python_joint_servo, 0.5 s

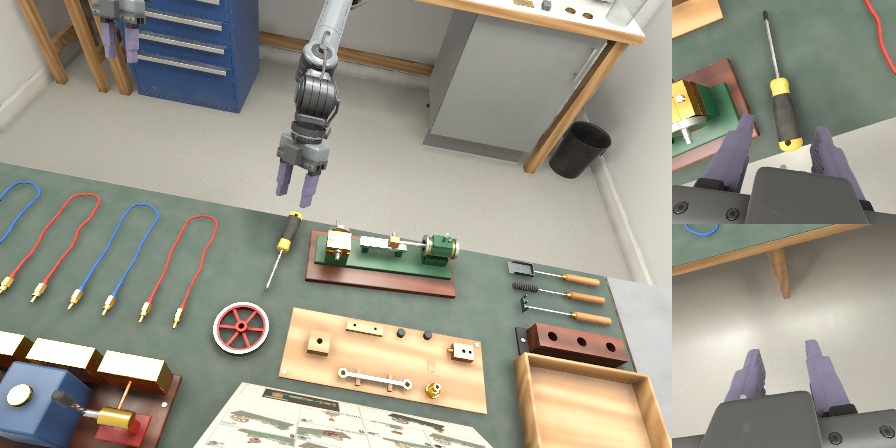R joints -25 11 9 124 -44 -69 45, 358 -280 201, 42 0 -91, 0 -100 0, 40. L joints 10 -11 3 75 12 -56 -44, 580 186 113, 47 -5 -88, -43 -89 -18, 55. Torso joints 785. Base. Camera 1140 293 768, -61 -1 -79, -18 98 13
right.servo_j([-0.439, 0.197, 0.162, 2.165, -0.767, -1.203, 0.780])
right.gripper.move(0.040)
left.servo_j([0.173, -0.188, 0.057, 1.306, 0.206, -0.972, -0.764])
left.gripper.move(0.055)
torso.move(0.785)
base.move(0.000, 0.000, 0.000)

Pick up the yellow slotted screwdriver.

right.servo_j([-0.439, 0.195, 0.164, 2.164, -0.770, -1.204, 0.780])
left.servo_j([0.256, -0.197, 0.141, 1.075, 0.127, -0.734, -0.355])
